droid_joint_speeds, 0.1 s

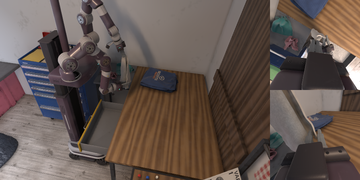R joints -44 59 69 63 -1 -96 0, 374 121 958, 70 71 -9, 71 -71 0, 19. L joints -15 -11 21 136 -38 25 67, 331 180 1189, 29 20 -94, 34 -94 -9, 3. Torso joints 872. Base. Camera 640 -1046 1865, -13 76 -64, 98 19 3

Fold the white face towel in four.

[-0.09, -0.01, -0.01, 0.00, 0.10, 0.02, 0.03, 0.87, 0.00, 0.00, 0.00, 0.00, 0.00, 0.00, 0.00, 0.99, 0.000, 0.000, 0.000, 0.00]
